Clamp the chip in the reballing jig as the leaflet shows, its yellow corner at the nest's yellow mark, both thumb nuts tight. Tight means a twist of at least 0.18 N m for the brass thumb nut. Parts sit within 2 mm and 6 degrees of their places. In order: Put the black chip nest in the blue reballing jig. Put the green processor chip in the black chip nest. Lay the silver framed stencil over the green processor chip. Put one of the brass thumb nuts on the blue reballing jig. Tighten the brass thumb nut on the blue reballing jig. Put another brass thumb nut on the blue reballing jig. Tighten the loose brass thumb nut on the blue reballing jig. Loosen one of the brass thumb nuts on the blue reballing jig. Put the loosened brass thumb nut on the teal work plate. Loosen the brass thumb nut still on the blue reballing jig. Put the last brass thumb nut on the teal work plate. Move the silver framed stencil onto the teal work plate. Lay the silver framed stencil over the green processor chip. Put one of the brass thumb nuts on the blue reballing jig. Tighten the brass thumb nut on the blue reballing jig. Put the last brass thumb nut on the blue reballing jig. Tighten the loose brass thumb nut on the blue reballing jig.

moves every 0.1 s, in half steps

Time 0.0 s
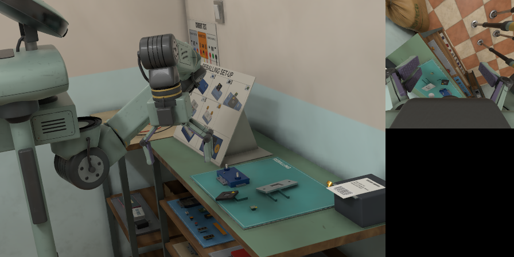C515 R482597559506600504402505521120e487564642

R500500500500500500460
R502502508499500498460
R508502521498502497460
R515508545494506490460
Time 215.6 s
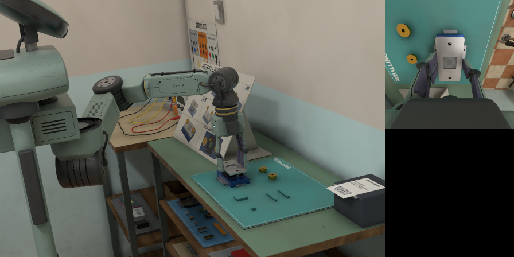C515 R513637658500600500405500469054e429584690

R500510500
R500510500
R500510500
R500510500
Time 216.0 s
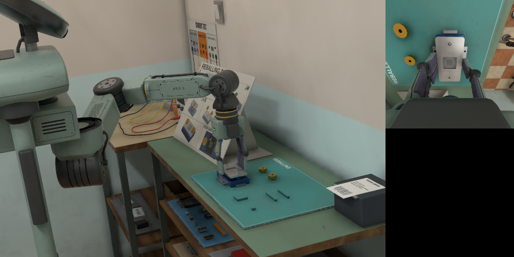C515 R513639658500600500405500469054e429586691

R500506500
R500502500
hold
hold
R500502500500500500510
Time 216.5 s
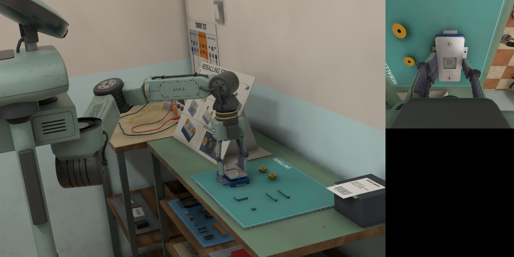C515 R513640658500600500405500469054e429586691

R500502500500500500508
R500500500
hold
hold
hold
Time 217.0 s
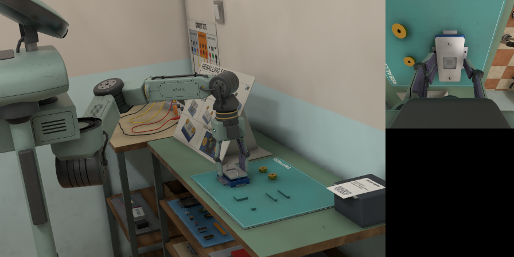C515 R513640658500600500405500469062e429586691

R500492500
R500484500
R500474500
R502468499501498497478e495480496
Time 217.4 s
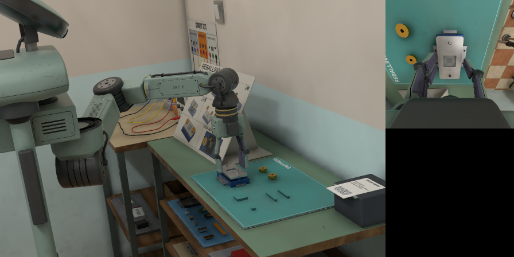C515 R513637658500600500405500469062e429585691

R506464499509490480500e474472495
R513462499519480461500
R525468499525466436500
R536474497524452418500
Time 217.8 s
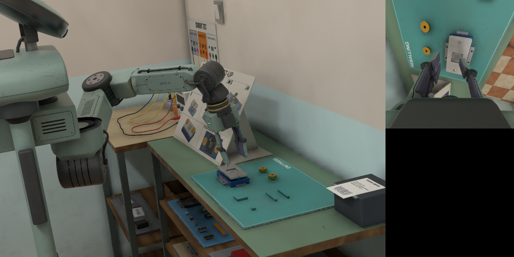C515 R517630658526595514415530457040e420580690

R544480492505442418500
R551484488483436424500
R555496486461432442500
R558504484442428458500e554548512
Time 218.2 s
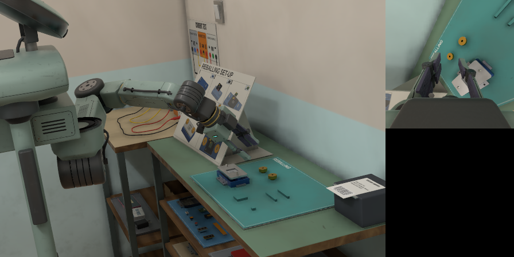C515 R527626656561574529469556423040e417587692

R557514487435428481500
R553520487430430500500
R541526487437436531500
R531530489440444556500e623494471
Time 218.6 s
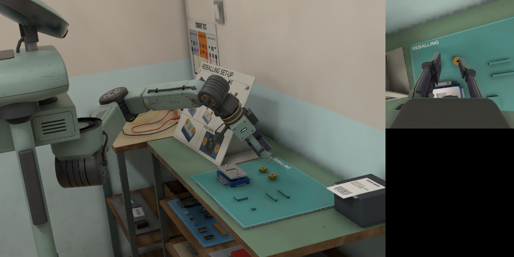C515 R538630653546587520518513402040e436594691

R522530489454456564500e614490465
R514528492467468557500e599496462
R508526493481482539500e565504473
R502522496492490521500e539506484
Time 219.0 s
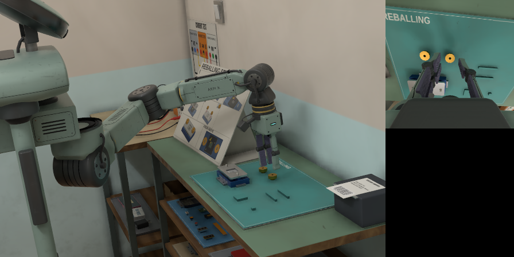C515 R541636651507600502539499408040e457593684

R500512500496496509500e515502494
R501504502
hold
hold
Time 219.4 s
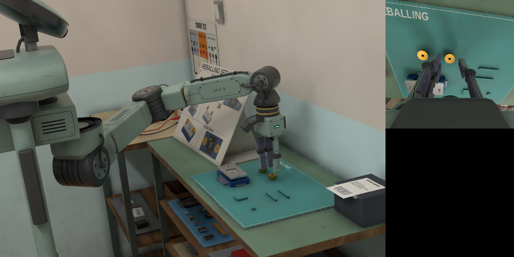C515 R541638651500600500541500409040e458593683

hold
R500512500
R500522500
R501526502
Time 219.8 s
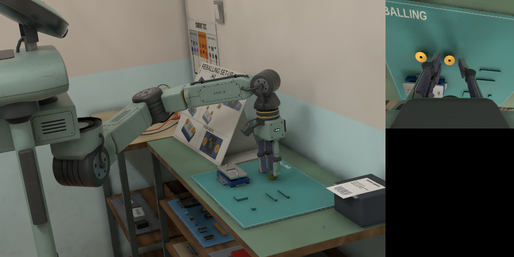C515 R542641651500600500541500409040e458595684

R501522502
R500516500
R500510500
hold
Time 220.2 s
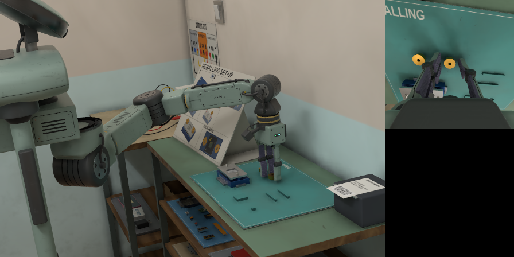C515 R542644651500600500541500409040e458597684

hold
R500500500500500500481
hold
hold
hold
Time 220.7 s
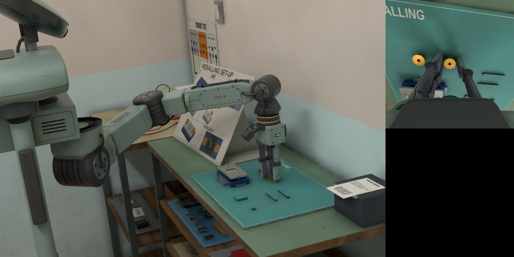C515 R542644651500600500541500409027e458597684

hold
hold
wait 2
R500494500
R500486500
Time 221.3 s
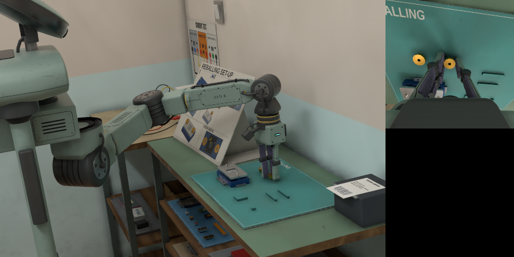C515 R542644651500600500541500409024e458597684

R500476500
R497472499500496500500
R489468497500478500500
R477466497501456502500e485472502
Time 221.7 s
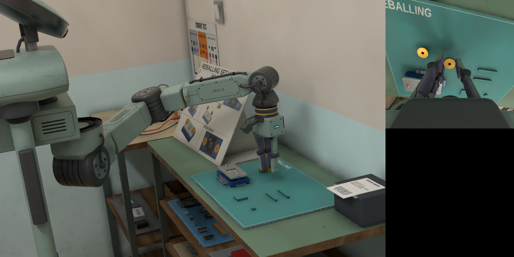C515 R540637651500600500551500414024e458594684

R463468496501430502500e469464507
R453474495500410500500e459466510
R450480495500400500500e456474512
R450484495500396500500e455474510
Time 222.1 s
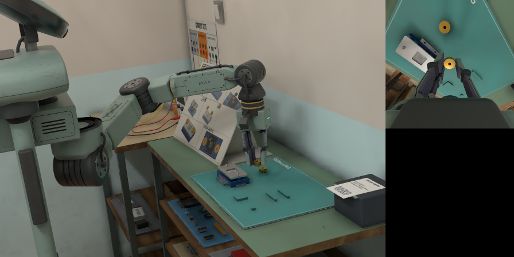C515 R530632650500600501593500464024e450587686

R449490493498396501500e451470508
R448494494498398501500e450468506
R456500496498412501500e456474505
R463506496500426500500
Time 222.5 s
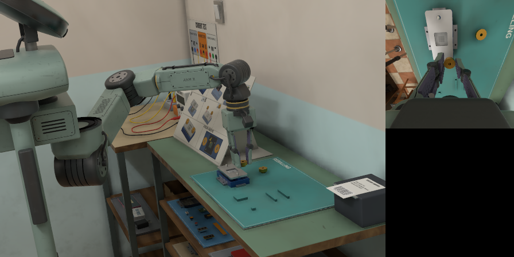C515 R521631649500600500597500526025e440581687

R477512497500452500500
R487512498500474500500
R496508500498488501500
hold
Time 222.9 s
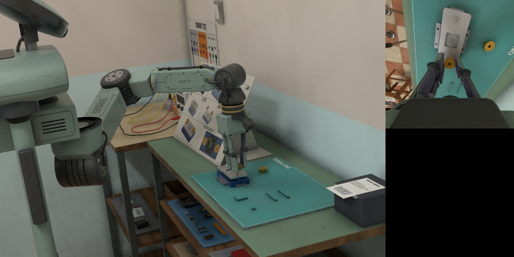C515 R518633649500600500587500549024e436580688

R500500500
hold
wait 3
R497502499
R495506499
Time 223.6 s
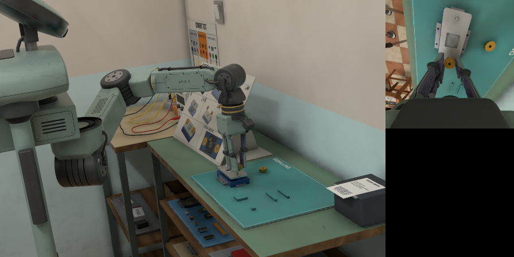C515 R517634649500600500587500549024e436580688

R495508499
R497508499
R498508501
R500510500
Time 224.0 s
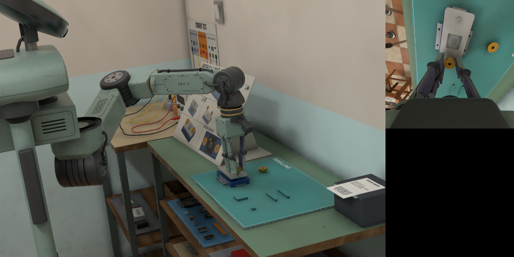C515 R517636649500600500587500549024e436581688

R500510500
hold
R500500500
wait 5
R500500500500548500500
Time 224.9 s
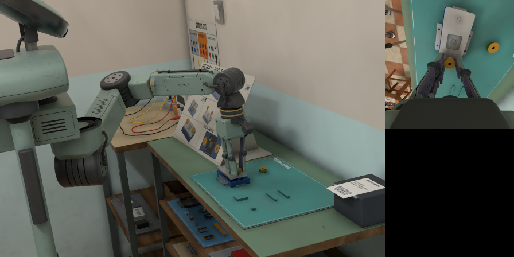C515 R517636648500600500587500549024e436581688

R502500499500598500500e509528507
R502500499500618500500
R502500499500622500500
R499500498500620500500e510534506
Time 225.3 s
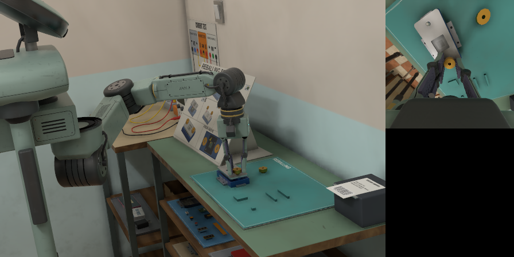C515 R517636648500600500596500473024e438589690

R499500498500622500500e505524504
R499500498500622500500e500500500
R500500500500618500500e502498499
R500500500500618500500e503508501
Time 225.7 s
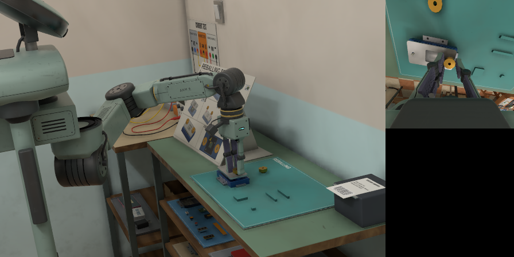C515 R517636648500600500549500413024e438591690

R500500500500622500500e499492498
R500500500500620500500e497494499
R500500500500618500500e504506500
R500500500501622502500e500498500
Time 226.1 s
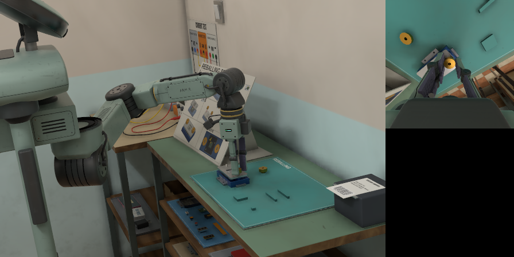C515 R517636648500600500453500412024e438591690

R500500500500620500500e500500500
R500500500500622500500e498500501
R500500500500620500500e497494499
R498500501500622500500e500502500
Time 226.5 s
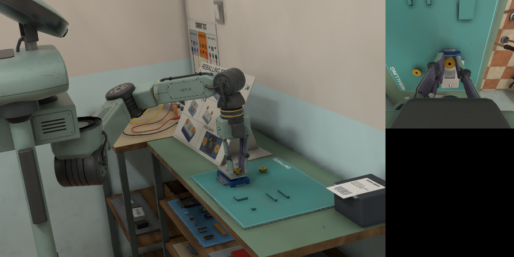C515 R516636648500600500402500482024e438590690

R498500501500620500500e500502500
R500500500500620500500e496494500
R500500500500620500500
R500500500500620500500e500500500
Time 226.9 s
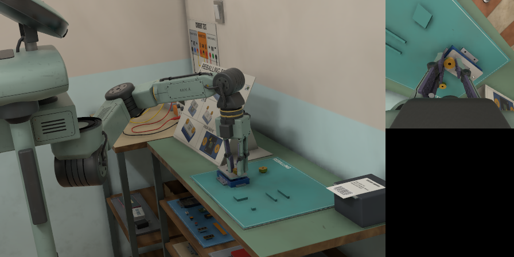C515 R516636648500600500424500565024e438592691

R500500500500620500500e499492498
R500500500500620500500e503508501
R501500502500612500510e508524502
R500500500500572500507
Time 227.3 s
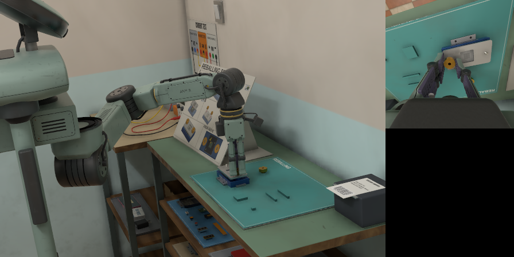C515 R516636648500600500502500600025e439593691

R500500500
R500502500500504500500
R500502500500492500500
R500500500500450500500e496482498
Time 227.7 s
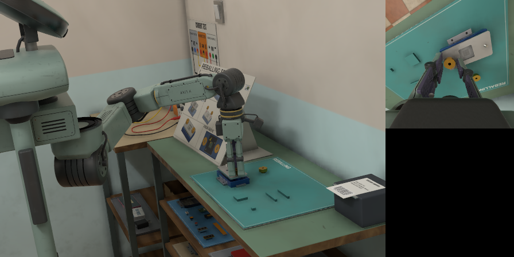C515 R516637648500600500513500599032e439594691

R500500500500404500500
R500498500500382500500e491468496
R500500500499378498500e490466494
R500500500500380500500e490466494
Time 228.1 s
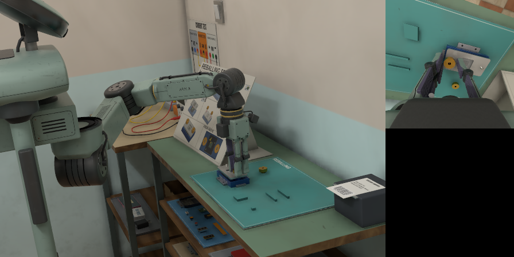C515 R516637648500600500438500578032e437588690

R499500498500380500500e493466492
R500500500500378500500e492462491
R500498500499378498500e491460489
R500498500499378498500e493474492
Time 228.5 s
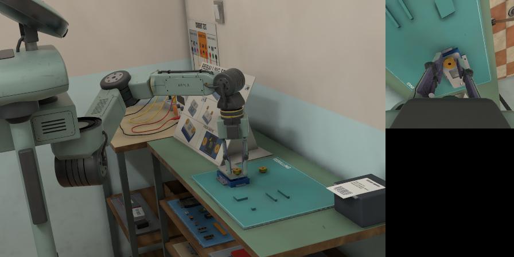C515 R516637648500600500400500500032e436580688

R500500500500380500500e499494498
R502502499500378500500
R502500499500380500500e503504501
R500498500500380500500
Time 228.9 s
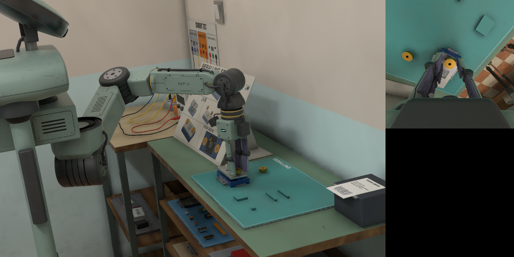C515 R517637648500600501429500429032e436578688

R500500500499378498500e498502501
R500500500500378500500
R500500500500380500500e502510503
R501500502500380500500
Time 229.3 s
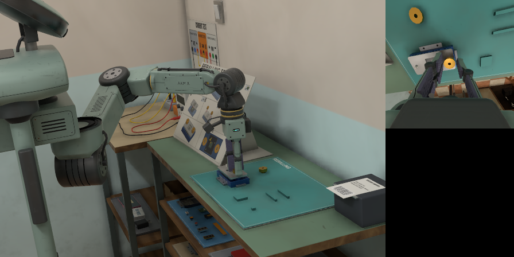C515 R517636648500600500522501402032e436578688

R501502502500380500500e497502502
R501500502500380500500e500500500
R500500500500378500500e497496499
R500500500500380500500e498502501
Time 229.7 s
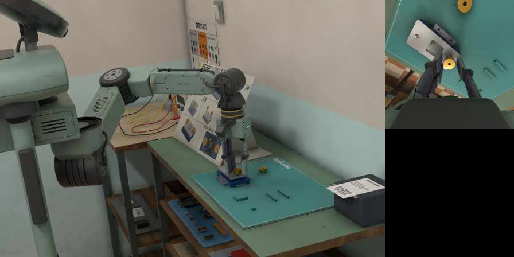C515 R517637648500600500590500456032e435578687

R498500501502378499500e498502501
R500500500502380499500e499506503
R500500500500390500500
R500500500499430498500
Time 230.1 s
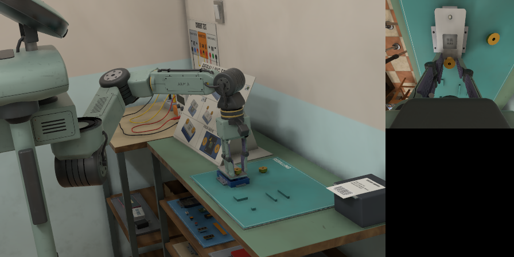C515 R517637648500600501595500532032e435578687

R500500500500472500500
R500500500500496500500
R500500500
R498500501500502500489
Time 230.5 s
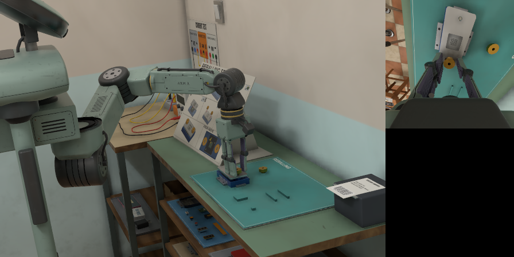C515 R517637648500600500586500551032e435577687

hold
R500500500500500500500
hold
R502500499500508500500
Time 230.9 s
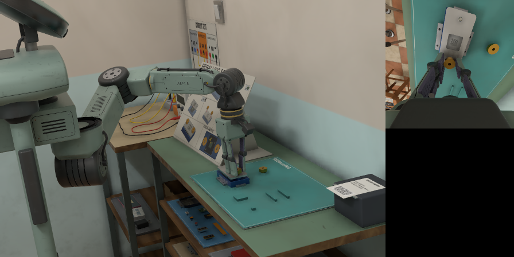C515 R516636649500600500586500551025e435577687

R502500499500550500500
R502500499500594500500e506532510
R502500499500616500500
R500500500500620500500e508538509
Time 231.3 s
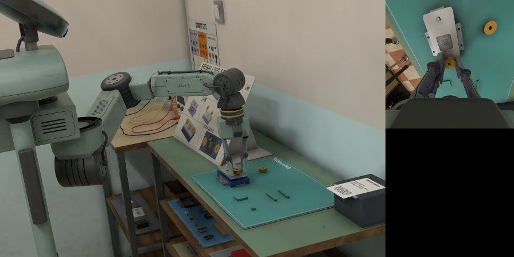C515 R517637648500600501600500508025e436583689

R500500500500622500500
R499500498500622500500e510534506
R501500497501622502500
R501500497501620502500e508518502
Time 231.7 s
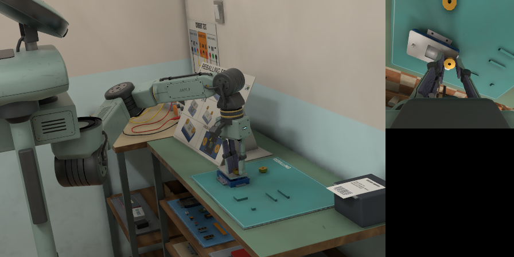C515 R517637648500600501560500420025e438591690

R500500500498622501500e499494498
R500500500498618501500e496496500
R500500500500620500500e500500500
R500500500500620500500e497492499
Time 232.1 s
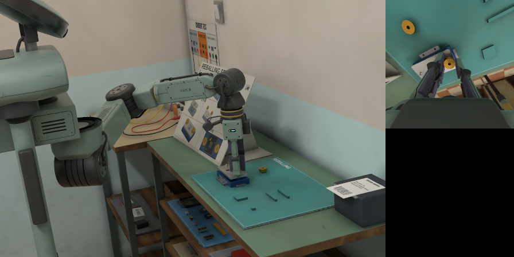C515 R517637648500600500475500403024e438591690

R500500500500622500500
R500500500500620500500e500502500
R500500500500622500500e497492499
R500500500500620500500
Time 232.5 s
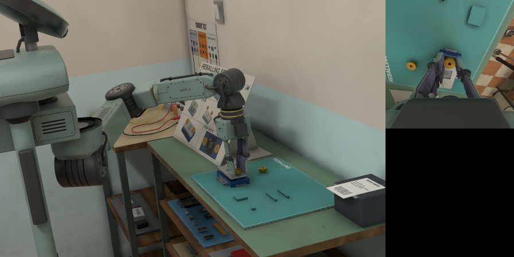C515 R517637648500600500408500460024e438590690

R500500500500622500500e498500501
R500500500500620500500e493488500
R500500500500620500500
R500500500500620500500e496496500
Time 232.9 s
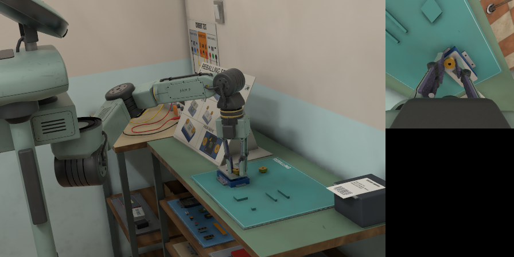C515 R516637648500600500407500537024e438592691

R500500500500620500500e496494500
R500500500500620500500e499510503
R500500500500620500500
R500500500500612500510e505528504
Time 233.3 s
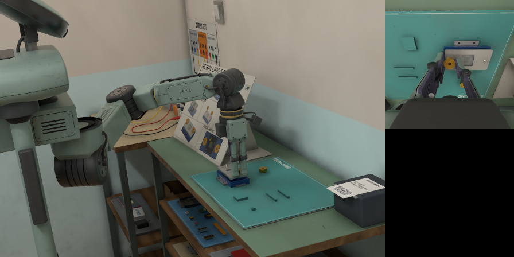C515 R516637648500600500481500598024e439594691

R500500500500572500507
hold
hold
R501500502500492500500
